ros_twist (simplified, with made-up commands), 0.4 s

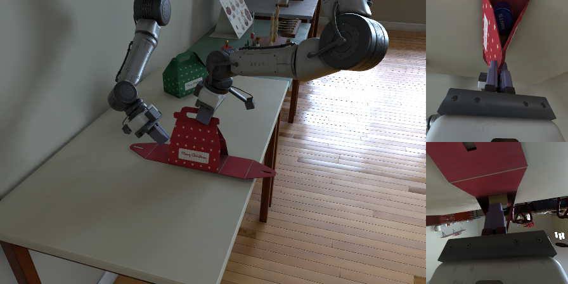R 159 -80 851, -10 70 -71, -99 -13 0, 0. L 142 56 953, 5 -34 -94, 99 13 0, 4. Base. Camera 934 506 1452, -74 -40 -54, -47 88 0

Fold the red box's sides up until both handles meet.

right_twist: {linear: {x: 0.000, y: 0.000, z: 0.000}, angular: {x: 0.00, y: 0.00, z: 0.00}}
right_gripper: {position: 0.000}
left_twist: {linear: {x: 0.000, y: 0.000, z: 0.000}, angular: {x: 0.00, y: 0.00, z: 0.02}}
left_gripper: {position: 0.000}
cmd_vel: {linear: {x: 0.000, y: 0.000}, angular: {z: 0.000}}
